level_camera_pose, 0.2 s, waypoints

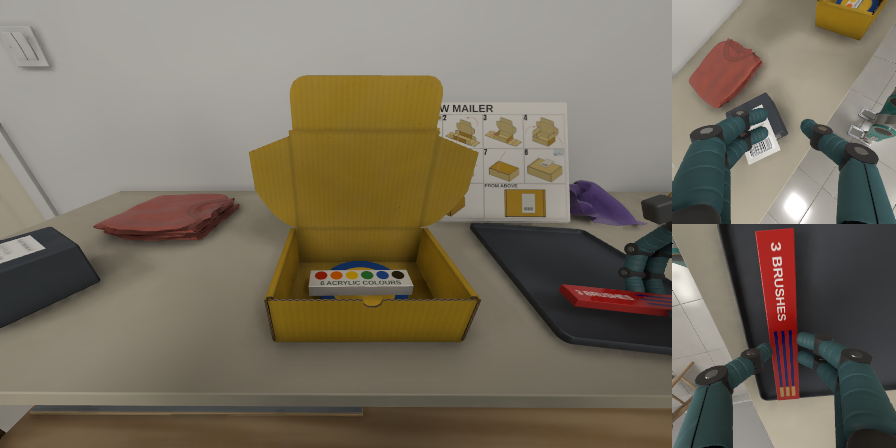R 414 215 204, -1 100 1, 18 -1 98, 25, tips 0 -21 145, 12 21 146, -12 22 146. L -436 59 161, 41 76 50, 55 23 -80, 36, tips 0 27 146, 12 -26 146, -12 -25 146. Base. Head 0 28. Camera 1059, 0 47 88, 100 0 0
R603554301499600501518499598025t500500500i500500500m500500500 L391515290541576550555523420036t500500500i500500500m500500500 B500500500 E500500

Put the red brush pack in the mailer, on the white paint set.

R600546301499600501518499598011t500509497i500494498m500493498 L391515290541577550555523420036t500500499
